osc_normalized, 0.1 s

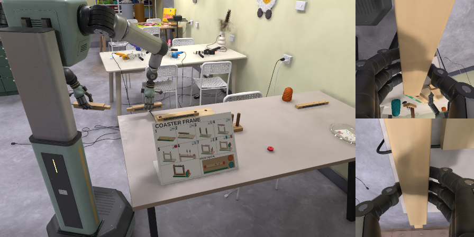R 502 -284 817, -9 18 -98, -89 -46 0, 30, tips 0 -24 144, 23 24 146, 0 24 147, -23 24 146. L 340 58 878, 16 -38 -91, 99 2 17, 30, tips 0 24 144, 23 -24 147, 0 -24 147, -23 -24 147. Base. Camera -1001 -744 1594, 86 13 -49, 16 -99 1

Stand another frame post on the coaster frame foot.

[0.010, -0.117, 0.062, -0.072, -0.041, 0.001, 0.76, 0.000, -0.007, 0.007, 0.000, 0.010, 0.002, 0.000, 0.011, 0.006, 0.000, 0.011, 0.002, 0.000, 0.000, 0.000, 0.000, 0.000, 0.000, 0.75, 0.000, 0.000, 0.000, 0.000, 0.000, 0.000, 0.000, 0.000, 0.000, 0.000, 0.000, 0.000, 0.000, 0.000, 0.000]
